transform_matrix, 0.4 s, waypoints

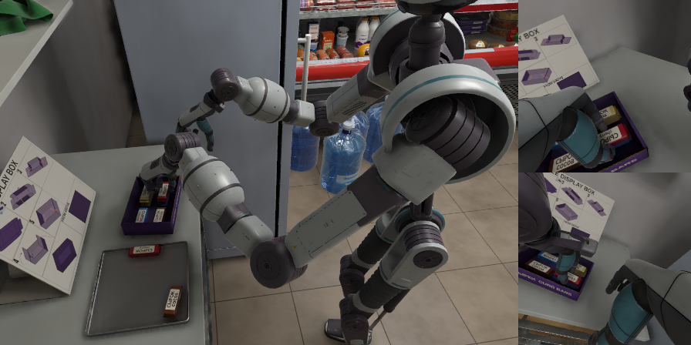R 671 -175 139, -2 10 -99, 100 8 -1, 56, tips 22 6 153, 21 110 155, 9 54 93. L 756 -37 51, -2 -18 -98, -98 -18 5, 15, tips 21 -33 154, 23 -83 155, 9 -54 84. Base. Camera 276 881 948, 12 -75 -65, -99 -15 -1
right matrix: -0.081 0.997 -0.021 0.671 0.991 0.082 0.101 -0.175 0.102 -0.012 -0.995 0.139; gripper: 0.056; thumb: 0.022 0.006 0.153; index: 0.021 0.110 0.155; middle: 0.009 0.054 0.093
left matrix: 0.189 -0.982 -0.019 0.756 -0.967 -0.183 -0.180 -0.037 0.173 0.052 -0.984 0.051; gripper: 0.015; thumb: 0.021 -0.033 0.154; index: 0.023 -0.083 0.155; middle: 0.009 -0.054 0.084
base: 0.000 0.000 0.000

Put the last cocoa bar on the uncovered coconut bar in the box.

right matrix: -0.081 0.997 -0.020 0.670 0.991 0.082 0.101 -0.175 0.102 -0.012 -0.995 0.140; index: 0.021 0.111 0.155; middle: 0.008 0.054 0.093
left matrix: 0.180 -0.984 -0.015 0.747 -0.968 -0.174 -0.178 -0.008 0.173 0.046 -0.984 0.096; gripper: 0.021; thumb: 0.021 -0.028 0.154; index: 0.022 -0.088 0.155; middle: 0.009 -0.052 0.089
